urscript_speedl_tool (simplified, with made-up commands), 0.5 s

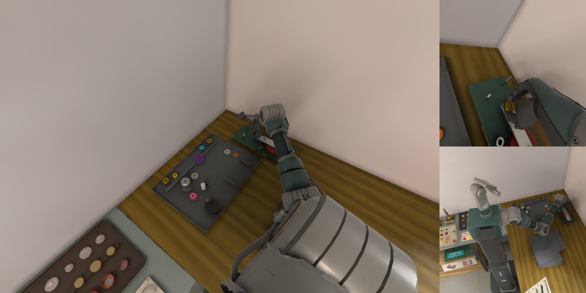R 167 627 642, 0 100 1, 3 -1 100, 18, tips 10 30 124, 24 63 125, 6 63 125, -10 41 57, -22 41 51. Base. Head -46 48. Camera 682, 0 75 67, 100 0 0

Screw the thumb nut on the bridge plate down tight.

speedl(in_tool([0.001, 0.001, -0.005, 0.00, 0.01, -0.58]), a=5)
rq_move(197)
set_thumb([-0.005, -0.022, 0.004])
set_index([0.002, 0.017, 0.001])
set_middle([0.001, 0.016, 0.002])
set_ring([0.000, -0.001, 0.003])
set_little([0.000, 0.001, 0.002])
set_base([0.000, 0.000, 0.000])
set_head([0.00, 0.00])
